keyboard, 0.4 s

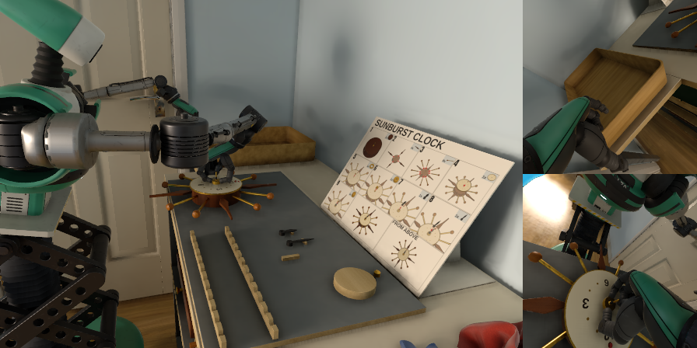R -122 402 1005, 0 100 0, -99 0 14, 9, tips 19 28 106, 19 63 108, 7 43 70, -9 40 62, -21 40 56. L -285 361 1460, -1 100 0, -100 -1 -5, 62, tips 15 6 124, 15 -99 125, 6 -43 74, -10 -40 66, -22 -39 60. Base. Camera 457, 1 34 94, 100 -3 0

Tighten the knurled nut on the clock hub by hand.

R> x9 thumb 0 3 -2 index 0 -3 -2 middle 0 0 -4 ring 0 0 -3 little 0 0 -2
